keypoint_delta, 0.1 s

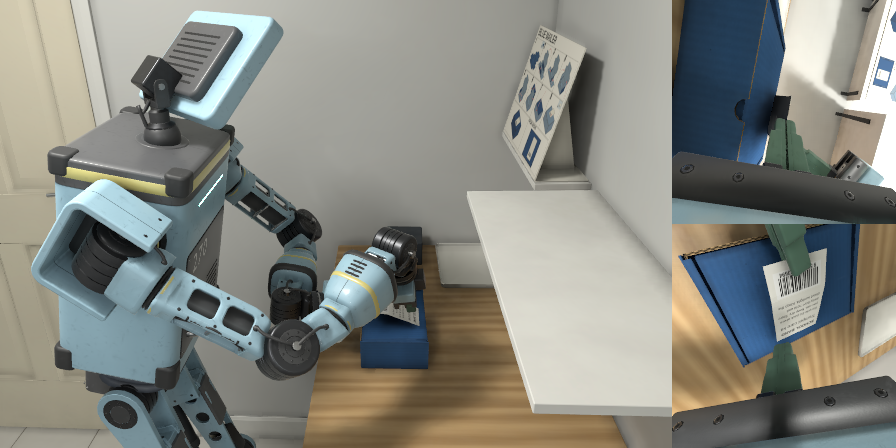R 138 731 1179, 21 90 38, 8 -41 91, 0. L 57 757 1234, 97 14 21, 14 -99 -2, 0. Base. Camera 865, -2 41 91, 100 4 0

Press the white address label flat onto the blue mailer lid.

R506507532499503495499504495 L496513500502496500500505500 B500500500
